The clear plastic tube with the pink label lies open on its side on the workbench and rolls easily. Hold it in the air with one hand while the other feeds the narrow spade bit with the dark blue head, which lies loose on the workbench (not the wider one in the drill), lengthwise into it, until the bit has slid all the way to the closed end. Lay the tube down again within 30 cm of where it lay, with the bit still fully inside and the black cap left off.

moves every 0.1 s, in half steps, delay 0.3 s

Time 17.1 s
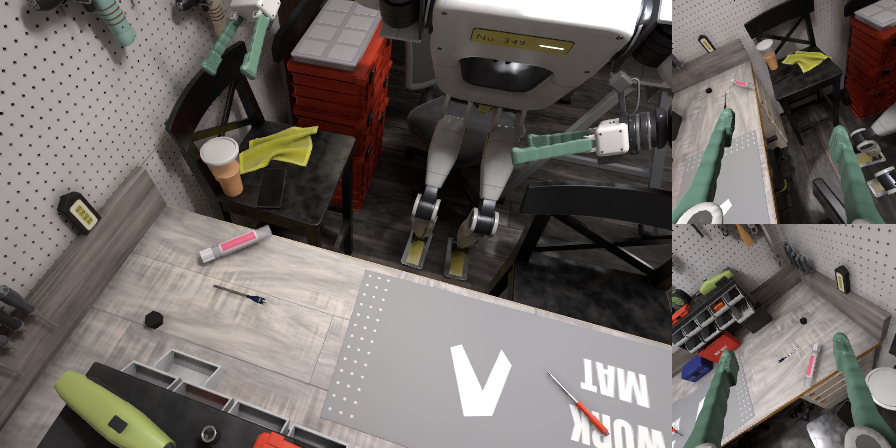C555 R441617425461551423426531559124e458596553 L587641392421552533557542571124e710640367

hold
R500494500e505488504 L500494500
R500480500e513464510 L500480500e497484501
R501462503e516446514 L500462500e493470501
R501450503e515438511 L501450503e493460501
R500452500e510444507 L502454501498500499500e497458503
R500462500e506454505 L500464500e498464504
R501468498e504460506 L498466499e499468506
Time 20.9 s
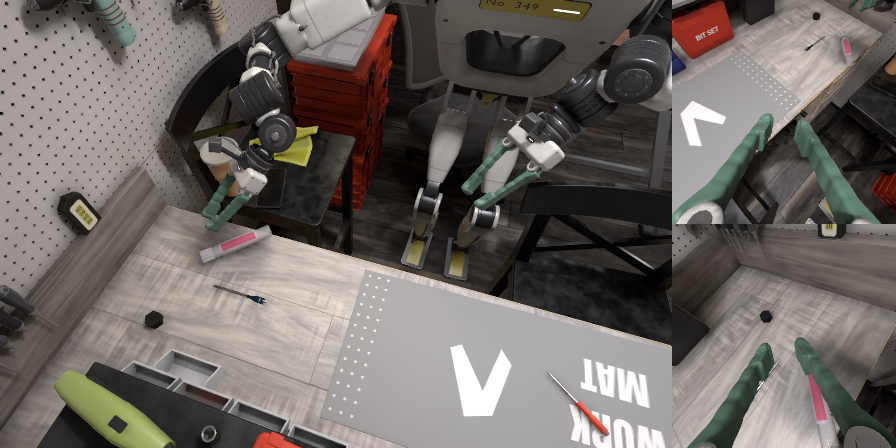C555 R422684378434563459458515590029e450640484 L563660375436570470463506593030e676611361

R502564448509510504500 L480534486510470493500e425454514
R503552455508508502500 L484528488509474495500e439462513
R502540463505508503500 L489520490506482496500e457474513
R499524478504504502500 L494510495503490497500e478484505
R500508491
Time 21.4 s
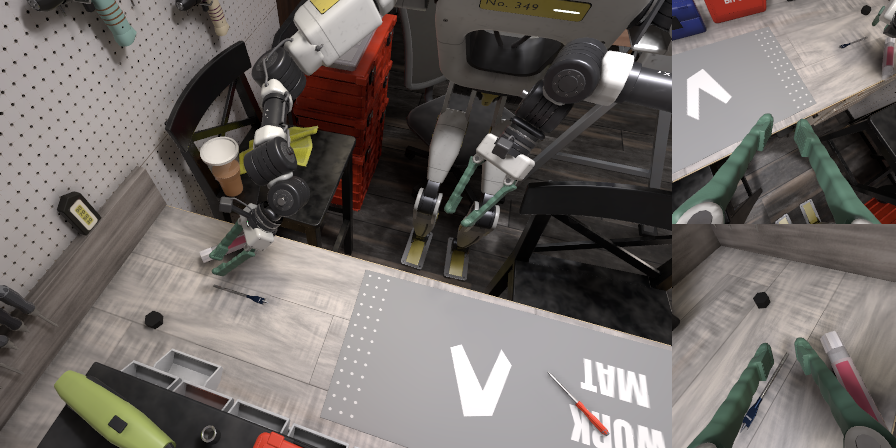C555 R423704362428564474469503595029e460645463 L557669371451577460438501578030e656597362

R500502500500500500500
hold
R498498499
R495510497
R488528497
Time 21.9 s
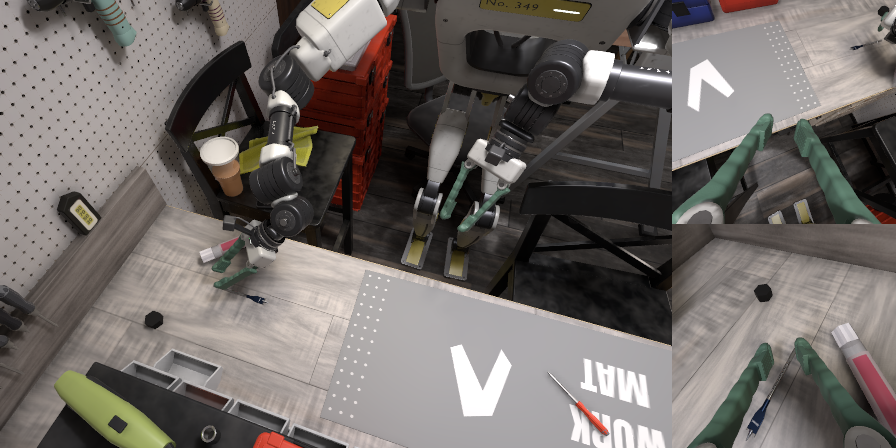C555 R424709358426564478472500596029e466645454 L556671370455579458432500574030e650593364

R486544496
R486554496
R490546489500496500500
R492524479500490500500
R495506467498484499500
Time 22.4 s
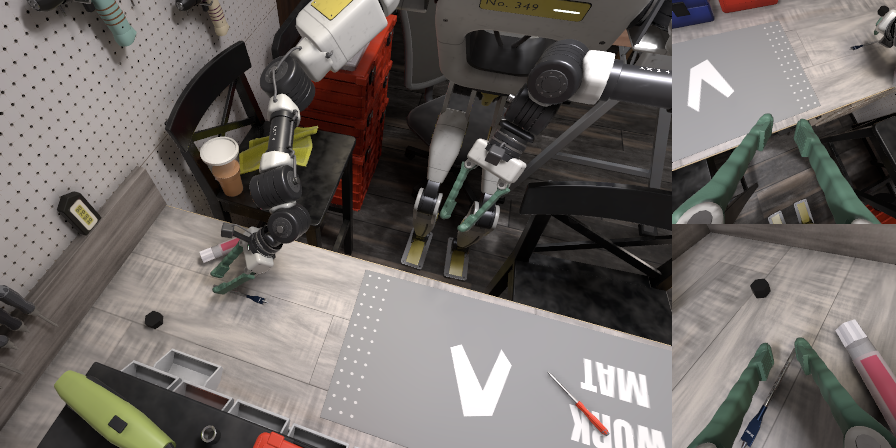C555 R421716358426564478472500596029e466645453 L556671370455579458433500574030e650593364

R498502462498480499500
R502500457500478500500
R505500456500476500500
R509500456498476499500
R512502459498478499500
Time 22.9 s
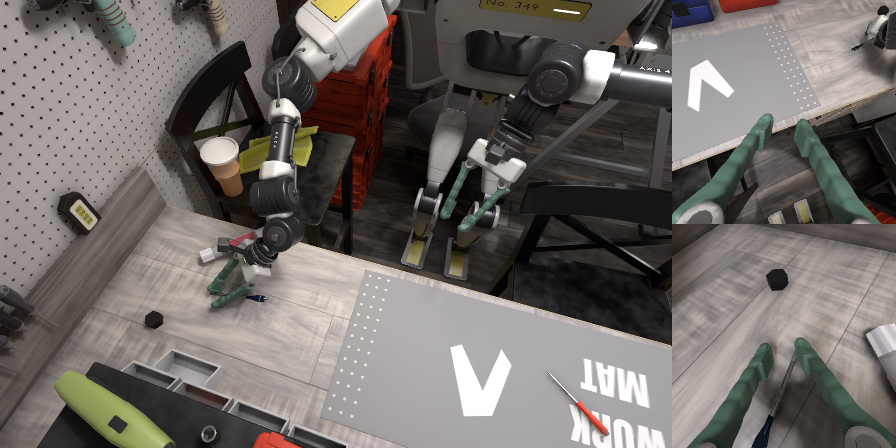C555 R420721350430564469460500592030e468643450 L556671370455579458433500574030e650593364

R519500460500478500500
R522498462500478500500
R524498467500480500500
R525496474500482500500
R521494497500488500500
